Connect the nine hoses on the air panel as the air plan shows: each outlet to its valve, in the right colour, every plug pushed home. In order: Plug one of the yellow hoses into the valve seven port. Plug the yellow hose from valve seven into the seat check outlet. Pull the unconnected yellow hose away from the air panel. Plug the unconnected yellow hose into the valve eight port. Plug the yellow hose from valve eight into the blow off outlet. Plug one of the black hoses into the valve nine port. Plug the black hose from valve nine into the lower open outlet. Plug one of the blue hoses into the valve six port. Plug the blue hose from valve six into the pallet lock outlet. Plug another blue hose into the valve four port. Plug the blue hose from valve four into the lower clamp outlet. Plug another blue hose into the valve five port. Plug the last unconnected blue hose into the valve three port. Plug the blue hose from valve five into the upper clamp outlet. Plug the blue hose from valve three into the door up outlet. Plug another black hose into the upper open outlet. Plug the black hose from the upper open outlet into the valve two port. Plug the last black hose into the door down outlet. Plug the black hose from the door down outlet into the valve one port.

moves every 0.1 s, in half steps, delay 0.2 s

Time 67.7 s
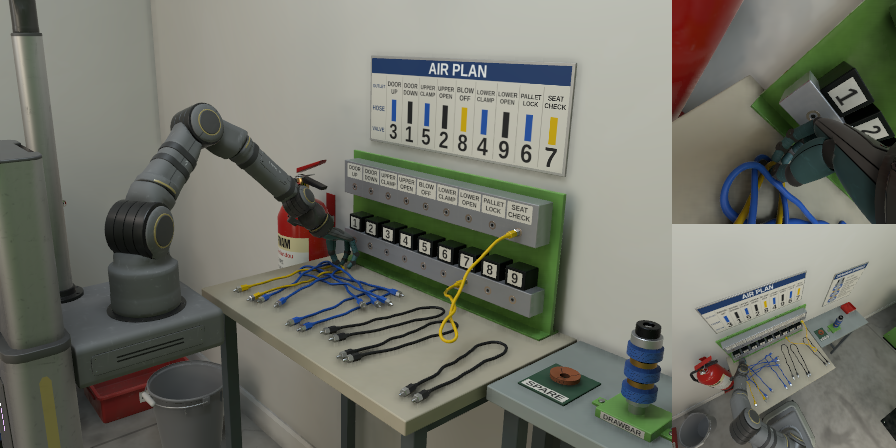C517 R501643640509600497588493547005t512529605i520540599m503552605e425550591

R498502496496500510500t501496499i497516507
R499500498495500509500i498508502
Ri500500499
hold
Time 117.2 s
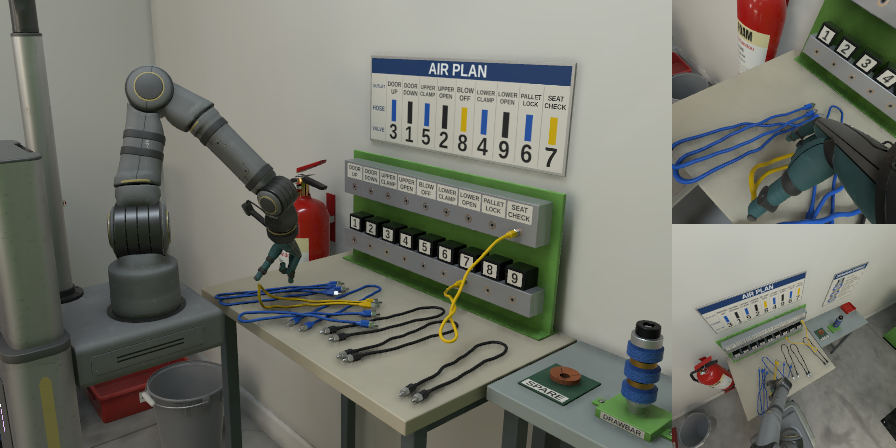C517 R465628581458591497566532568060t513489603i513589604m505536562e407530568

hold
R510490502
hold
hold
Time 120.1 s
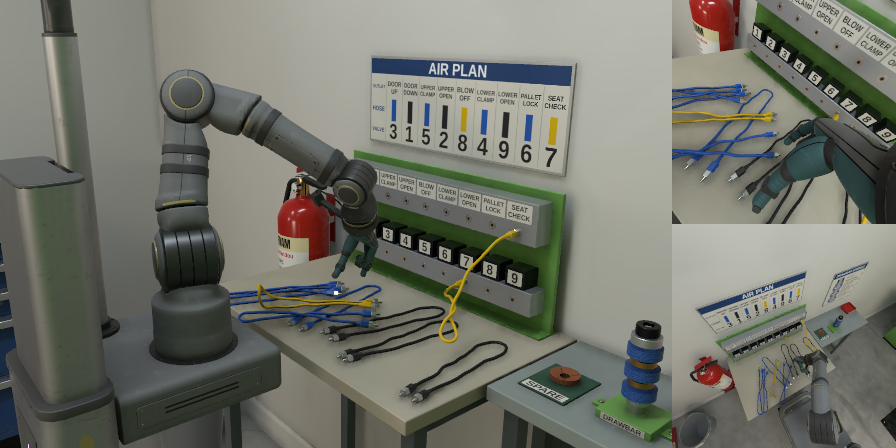C517 R504613545465594500562523575047t512498602i513578603m505536562e437529527

R498496512514412498500i501490498
R496498512513412501500t499500488i501495499
R497500514515412505500t500507492i500495500
R499502513513412505500t501510495i500496500
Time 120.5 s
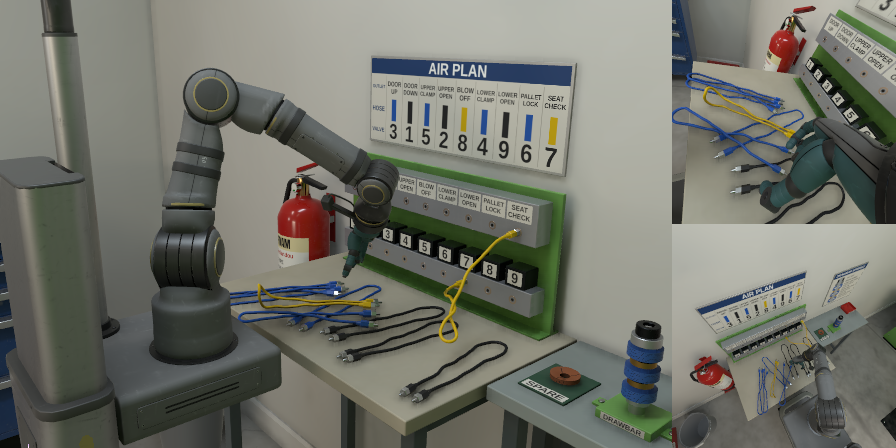C517 R504612546470595488514517598030t513507598i513564592m505536562e448529524

R499502513514414507500t501511498
R499502513513414510500t500504499
R500502515511414511500i500499500
R500504515510412513500t500501500
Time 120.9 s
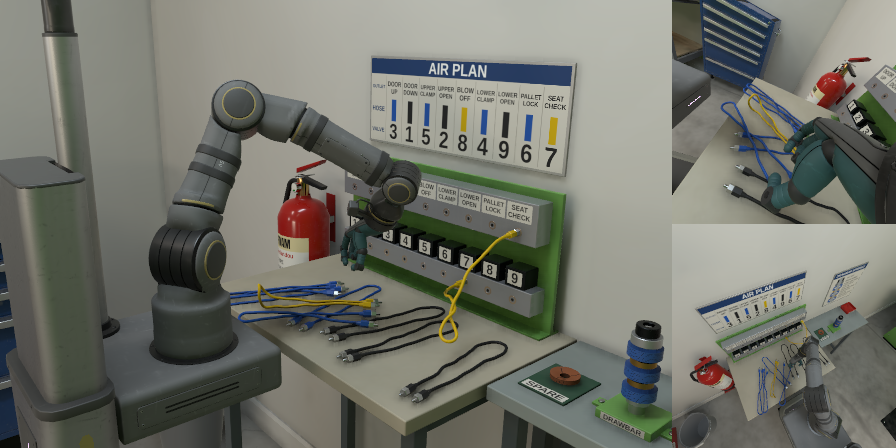C517 R504613549477595481459508591019t514516591i514558592m505536562e457535533

R501504517508412514500t501503500
R501504517506414515500t500501500i500498500
R501504517504414514500t501505499i501494498m500500499
R501504519501414513500t500501500i500499500m500501500
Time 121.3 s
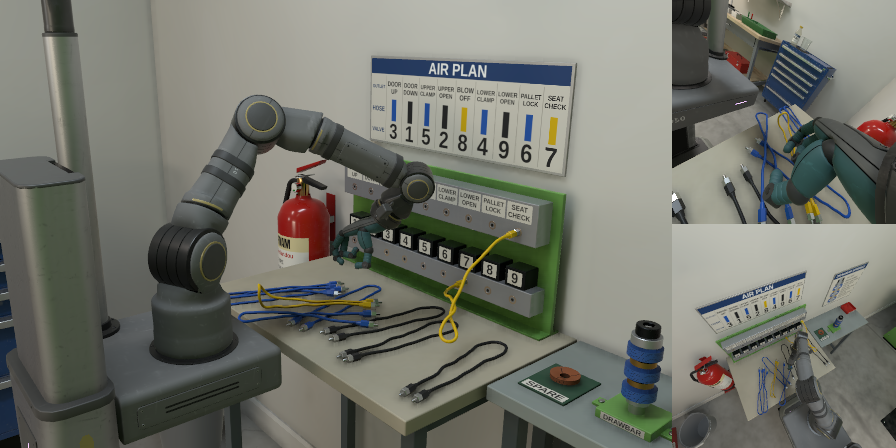C517 R504613551482595476417498556015t514519591i514558592m505536562e464542539

R501504519499412513500t501501500i500502500
R501504519498412512500m500500501
R500506520496412510500
R500508522495414509500e456532551
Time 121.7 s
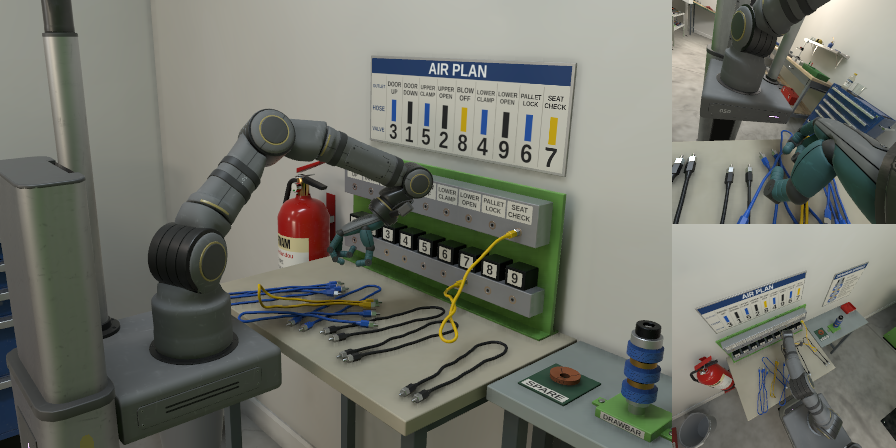C517 R504614555489594469401490504012t514521590i514556591m505537562e466549545

R500508522494414507500e427546570
R500508522493412505500e402556576
R499506524494412502500e389558566
R499506524494412502500e385556551
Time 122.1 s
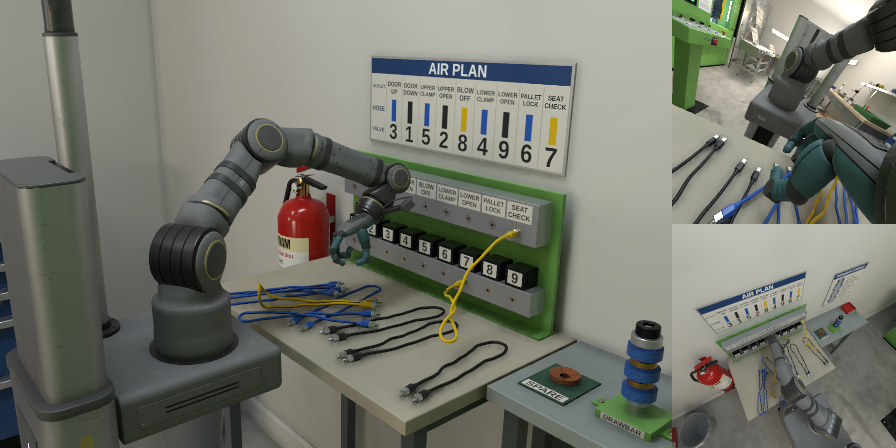C517 R505615558502593464414483452013t515521590i514557591m505536563e460555554

R502508525496412500500e383546532
R503512529499414498500e388538517
R508524544511428495500e408534508
R511538558521444493500e433538506
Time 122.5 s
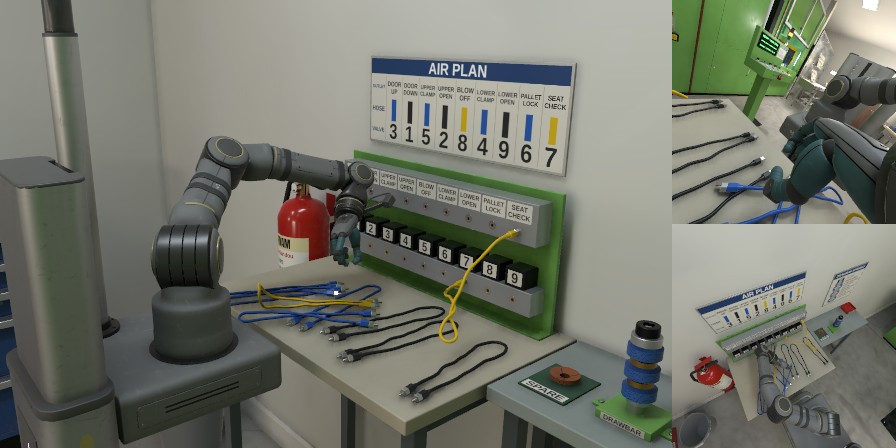C517 R505617563520592467452480415013t515521590i514557591m505536563e440564564

R516556565530464494500e461550510
R516568563531478496500e481552512
R513568547523488497500
R508562529
